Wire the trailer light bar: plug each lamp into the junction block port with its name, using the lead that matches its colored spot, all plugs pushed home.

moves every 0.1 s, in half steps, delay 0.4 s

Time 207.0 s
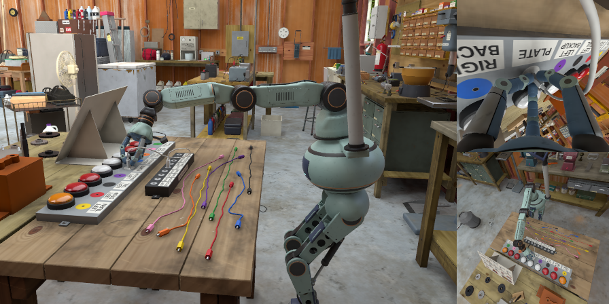C516 R412605589474580446463440429009t500494647i514507646m487508646e514553637

hold
Rt500505497i493497497m506496497
Rt500506497i492496496m508496496
Rt500507496i491496495m509495495
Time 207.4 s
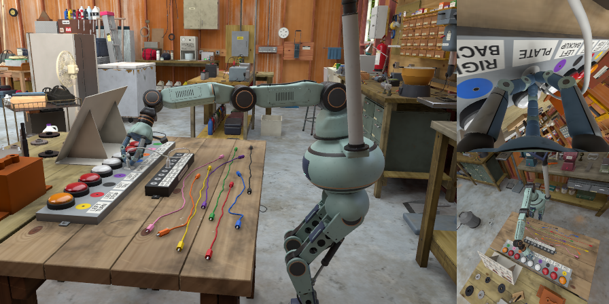C516 R412605589474580446463440429001t500498645i511505646m490505646e514553637

Rt500508496i490495495m510495495
Rt500508495i489495494m511494494
Rt500509495i488494493m512493493
Rt500510494i486493492m513493492
Rt500510494m514492492
R501506498t500511494i484492491m515492491
R501510498t500512493i483492490m516491490e500496500
R501514498t500512492i482491489m517490489e500508500
R501518498t500513492i481490488m518489488e498524499
R501522498t500513492i480489487m519488487e499516497
R499524497t500513492i480488486m520488486e504500498
R499526497t500513492i479487485m521487485e504508498
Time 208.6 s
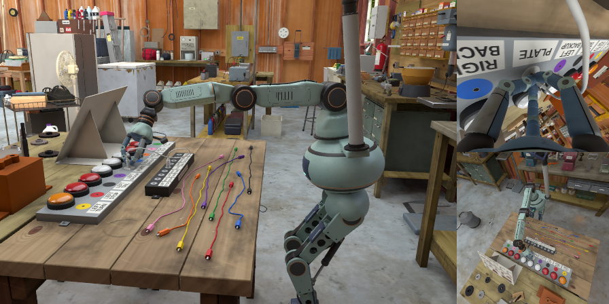C516 R412605589473580446464439429000t500499645i510506646m490506646e514553637

R500526496t500513491i478486484m522486484e502522497
R500526496t500513491i477485483m523485483
Rt500513491i476485482m523484482
Rt500513491i475484481m524484481
